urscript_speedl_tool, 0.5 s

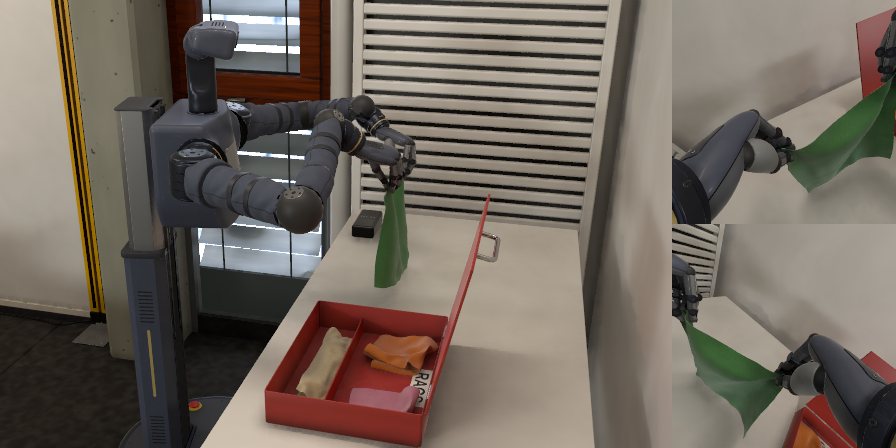R 132 626 1798, 23 96 16, 97 -24 4, 0, tips 13 41 125, 20 51 126, 4 51 126, -13 47 122, -28 49 110. L 179 669 2010, 8 90 -42, -91 23 33, 0, tips 15 -40 125, 24 -51 126, 4 -48 126, -13 -47 122, -28 -49 109. Base. Camera 1747, 0 38 93, 100 0 0

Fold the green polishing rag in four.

speedl(in_tool([0.008, -0.048, 0.053, 0.01, 0.00, 0.22]), a=5) # right
rq_move(255) # right
set_thumb([0.000, 0.000, 0.000]) # right
set_index([0.000, 0.000, 0.000]) # right
set_middle([0.000, 0.000, 0.000]) # right
set_ring([0.000, 0.000, 0.000]) # right
set_little([0.000, 0.000, 0.000]) # right
speedl(in_tool([-0.012, 0.016, -0.029, -0.11, -0.27, 0.17]), a=5) # left
rq_move(255) # left
set_thumb([0.000, 0.000, 0.000]) # left
set_index([0.000, 0.000, 0.000]) # left
set_middle([0.000, 0.000, 0.000]) # left
set_ring([0.000, 0.000, 0.000]) # left
set_little([0.000, 0.000, 0.000]) # left
set_base([0.000, 0.000, 0.000])
